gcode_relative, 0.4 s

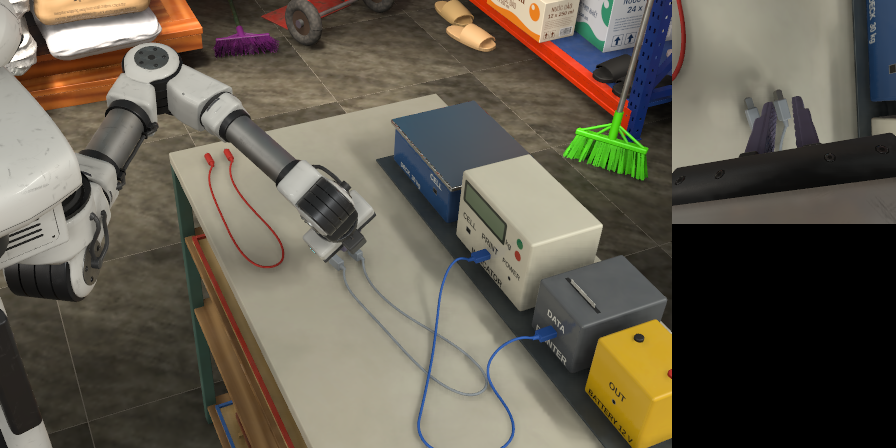R 708 -37 47, 50 39 -78, 86 -8 51, 20. Base. Camera -3 -925 999, 48 62 -63, 79 -61 0

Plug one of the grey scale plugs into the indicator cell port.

G91 G1 X-0.6 Y-3.2 Z-10.9 A0.0 B-0.1 C2.8 S20.0
